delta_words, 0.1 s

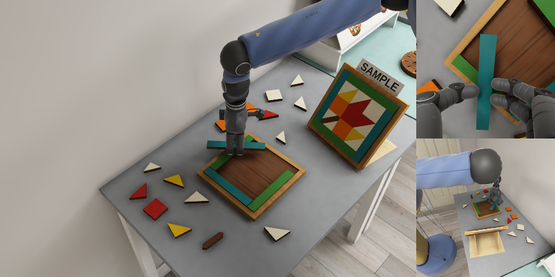R 33 989 860, 0 100 1, -10 1 -99, 19, tips 0 -22 159, 15 19 160, -15 19 160. Base. Camera 1045, -4 74 67, 100 6 0

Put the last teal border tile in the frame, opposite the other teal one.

R right 57 down 2 near 12 tipnear 1 cw 19 tipright 1 close 15t500504498i500496498m500496498 B500500500
